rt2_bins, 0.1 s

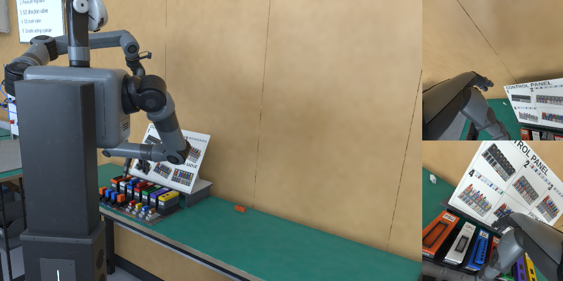R 506 -53 140, 0 1 -100, 72 -69 -1, 96, tips 17 -12 122, 29 105 124, 6 102 124, -13 40 67. L 605 -51 551, 0 0 -100, -100 0 0, 96, tips 17 13 122, 29 -106 123, 6 -107 125, -18 -107 121. Base. Camera -993 -453 694, 97 2 -24, 4 -100 4

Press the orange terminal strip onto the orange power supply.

0 128 128 128 128 128 128 0 128 128 128 128 128 128 128 128 128 128 128 128 128 128 128 128 128 128 0 128 128 128 128 128 128 128 128 128 128 128 128 128 128 128
